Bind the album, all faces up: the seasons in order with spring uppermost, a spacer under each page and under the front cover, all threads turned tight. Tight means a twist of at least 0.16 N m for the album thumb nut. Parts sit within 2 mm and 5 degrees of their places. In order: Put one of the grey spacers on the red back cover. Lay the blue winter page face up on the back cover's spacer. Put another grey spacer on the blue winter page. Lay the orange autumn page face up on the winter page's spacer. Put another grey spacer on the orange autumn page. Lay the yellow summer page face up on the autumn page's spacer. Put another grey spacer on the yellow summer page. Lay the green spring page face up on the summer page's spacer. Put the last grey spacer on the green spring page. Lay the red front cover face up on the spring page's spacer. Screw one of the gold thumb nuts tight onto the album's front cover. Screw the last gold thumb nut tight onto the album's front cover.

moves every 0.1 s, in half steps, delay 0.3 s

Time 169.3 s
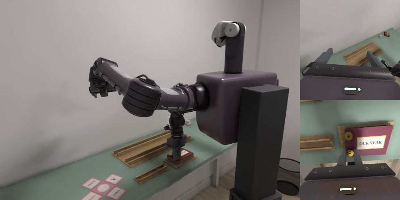C515 R532653513500600500589500547022e589559552 L444559510499556583599492506110e493535391

R502498498500608500500e496498497
R502498498500610500500e496498497
R502498498500610500500e498504498
R502498498500608500500e498504498
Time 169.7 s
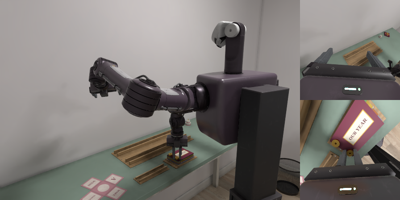C515 R532653513500600500597500476022e588559552 L444559510499556583599492506110e493535391

R502498498500608500500e496502497
R502498498500610500500e496496497
R502498498500610500510e502506500
R504498501500608500500e502512500
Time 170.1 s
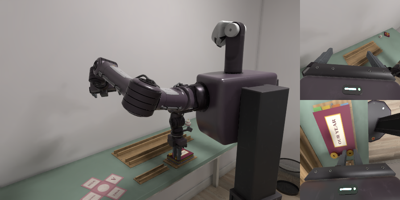C515 R532653513500600500538500407022e588560552 L444559510499556583599492506110e493535391

R504498501500594500500e500500500
R502498498500518500500
R502498498502434500500e487470492
R502500498502396500500
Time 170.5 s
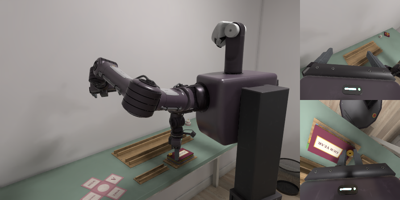C515 R532653513500600500461500408026e589560552 L444559510499556583599492506110e493535391

R502500498500392500500
R504498499498392500500
R504498501500390500500
R502498500500390500500
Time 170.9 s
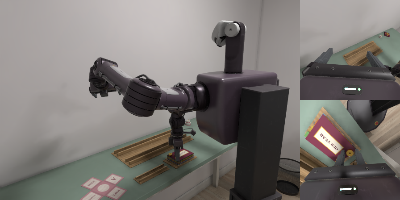C515 R532653513500600500523500403032e587554551 L444559510499556583599492507110e493534391

R502498498500392500500
R502498498500392500500e492482490
R502498498500390502500e497498495
R504498501500392502500e504506503
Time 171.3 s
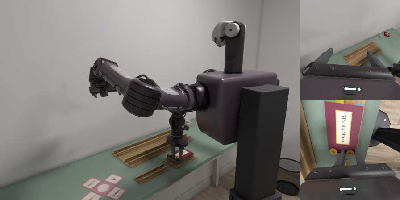C515 R532653513500600500583500443032e585549550 L444559510499556583599492507110e493534391

R504498501500392500500e500504500 Le498498502
R502498498500392500500e496500497
R502500498500392500500e496500497
R502500498500390500500e495502495
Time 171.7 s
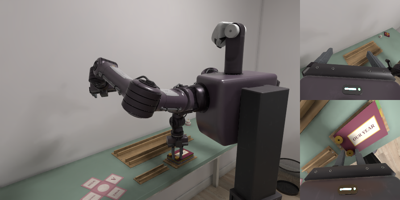C515 R532653513500600500597500523032e585546549 L444559510499556583599492506110e493535391

R502498498500390500500e500502500
R502498498500392500500e500502500
R504498499500392500500e495496495
R502498498500390500500e496498497
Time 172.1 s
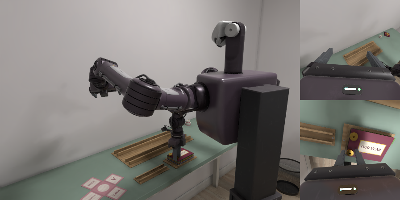C515 R532653513500600500548500588032e585546549 L444559510499556583599492506110e493534391

R502500498500390502500e500506500
R502500498500392502500e500502500
R502498500500392500500e496500497
R502498500500390500500e493498493
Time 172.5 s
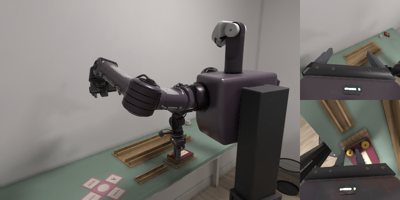C515 R532653513500600500458500591032e585546549 L444559510499556583599492506110e493535391

R502500498500390500500e495500495
R504498499500392500500e502506502
R504498499500392500487
R502498498500392500500e492476488
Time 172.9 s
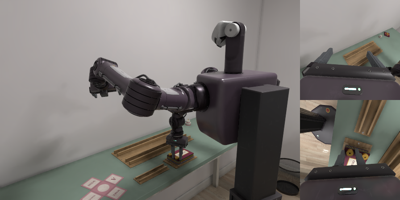C515 R532653513500600500408500539032e585546549 L444559510499556583599492506110e493534391

R500498498500398500500
R502500498500438500500
R502498500500478500500
hold
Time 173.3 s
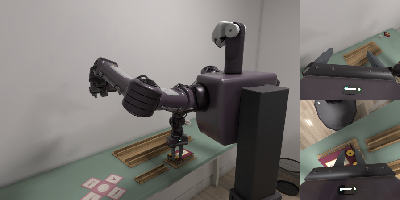C515 R532653513500600500409500459032e584543548 L444559510499556583599492506110e493535391

hold
R504498499500502502496
hold
hold
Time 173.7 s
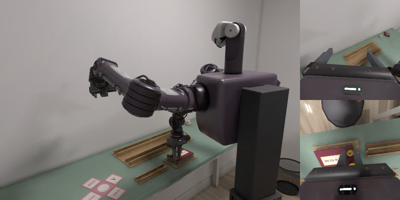C515 R532653513500600500418500443022e583541546 L444559510499556583599492507110e493535391

hold
R502498498500544500504
R502498498500586500500
R502498500500600500500
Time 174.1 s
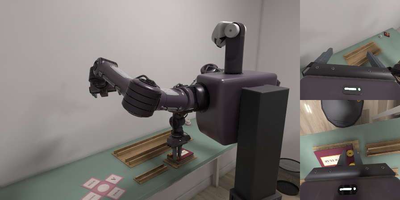C515 R532653513500600500418500443022e583541547 L444559510499556583599492506110e493535391

R502498500500602500500
R502498498500602500500
R502498498502600500500
R502498498500602500500
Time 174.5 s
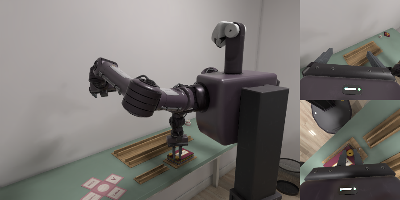C515 R532653513500600500400500501022e585546549 L444559510499556583599492506110e493535391

R502498500500602502500
R502498498500600502500
R502498498500602500500
R502500498500602500500e498510498
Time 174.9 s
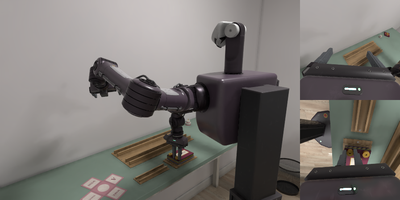C515 R532653513500600500437500578022e588556552 L444559510499556583599492506110e493535391

R502498498500602500500e496498497
R504498499500602500500e496498497
R504498499500600500500e496500497
R502498498500600500500e496498497
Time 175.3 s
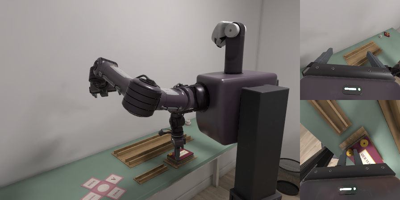C515 R532653513500600500510500600022e588559552 L444559510499556583599492506110e493535391

R502498498500602500500e496500497
R502498498500602500500e496500497
R502498498500602500500e498504498
R502498498500602500500e496498497
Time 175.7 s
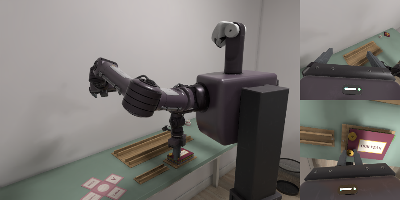C515 R532653513500600500577500564022e588559552 L444559510499556583599492506110e493535391

R502498498500602500500e496500497
R502498498500602500500e496498497
R502498498500602500500e498504498
R503498496500602500500e498504498
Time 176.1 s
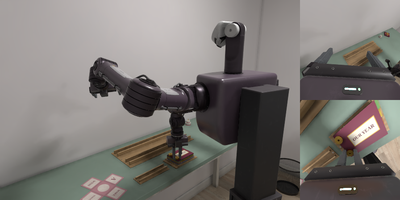C515 R532653513500600500600500492022e588559552 L444559510499556583599492506110e493535391

R504498499500604500500e496502497
R504498501500604500500e500498500
R504498499500596500500
R504498499500564500500
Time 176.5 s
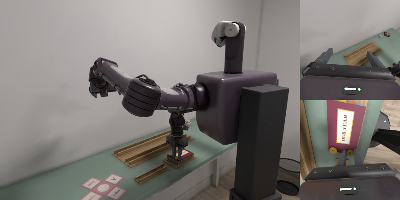C515 R531653513500600500573500431022e588559552 L444559510499556583599492507110e493534391

R504498499500528500500
R502498498500510500500
hold
hold
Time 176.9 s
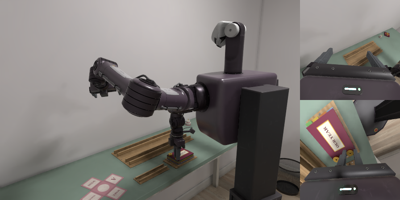C515 R532653513500600500524500403022e589561552 L444559510499556583599492507110e493534391

R502498498500544500500e494484497
R502498498500586500500
R502498498500598500500e496502497
R504498499500592502500e498496500
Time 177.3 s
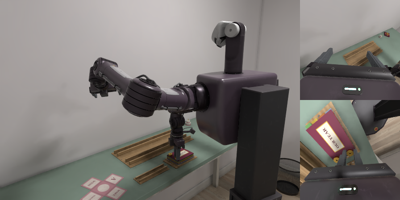C515 R532653513500600500509500400022e589560552 L444559510499556583599492507110e493534391

R504498499500560502500
R502498498500526500500
hold
hold
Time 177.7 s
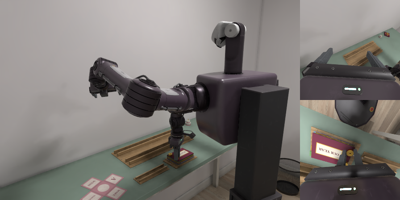C515 R532653513500600500452500412022e589560552 L444559510499556583599492506110e493535391

R502498498500500500510
hold
hold
hold
R502494500500500500528
